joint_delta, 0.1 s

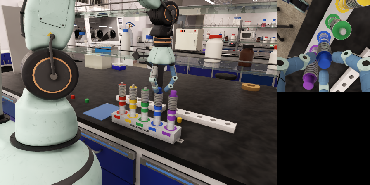R joints 24 -1 126 5 46 -26, 308 -134 1009, 1 0 -100, 100 -2 1, 31, tips 0 -23 146, 21 12 146, -20 11 146. Torso joints 260. Base. Camera -284 -437 1205, 79 53 -31, 56 -83 2

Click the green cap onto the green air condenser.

R498487493498520504505t500497500i501501500m498502500
